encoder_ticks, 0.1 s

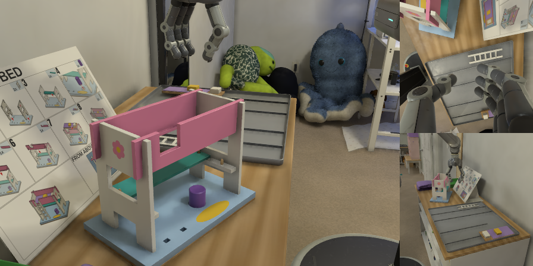R joints -44 37 -41 107 20 53 -8, 586 108 260, 5 1 -100, 93 -36 4, 41, tips 0 -34 176, 30 31 178, 0 31 179, -30 31 178. Torso joints 836. Base. Camera 415 998 429, 16 -91 -39, -98 -18 1
1550,2466,1581,3267,2271,2656,1955,41,0,-34,176,30,31,178,0,31,179,-30,31,178,836,0,0,2048

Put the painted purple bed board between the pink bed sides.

1650,2478,1608,3264,2287,2641,1849,42,0,-34,176,30,32,178,0,31,178,-30,32,178,836,0,0,2048
